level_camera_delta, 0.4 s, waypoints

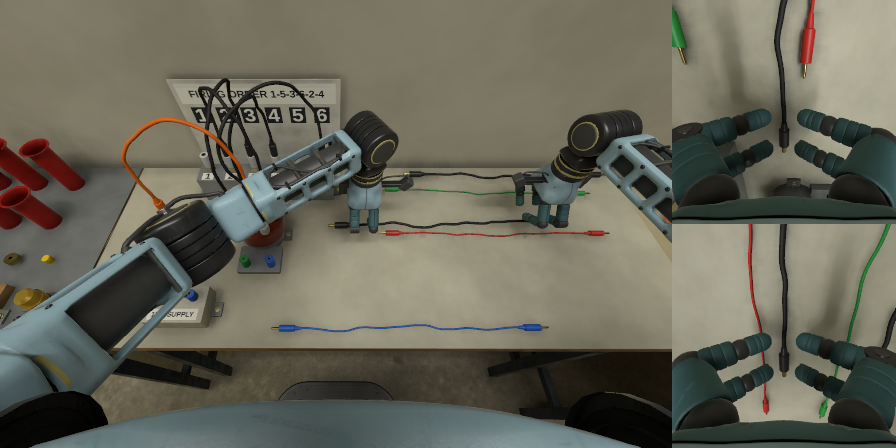R 426 533 373, 0 100 0, -3 0 100, 20, tips 19 -18 109, 19 18 109, -19 19 109, -19 -19 109. L 53 534 363, 0 100 0, 2 0 -100, 22, tips 19 19 109, 19 -19 109, -19 -18 109, -19 19 109. Base. Head 0 57. Camera 571, 0 84 54, 100 0 0

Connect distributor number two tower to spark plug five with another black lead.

R500515500500501501492t500503498i500496498m500496498r500505498 L502516500500500499492t500497499i500504499m500504499r500496499 B500500500 E499500
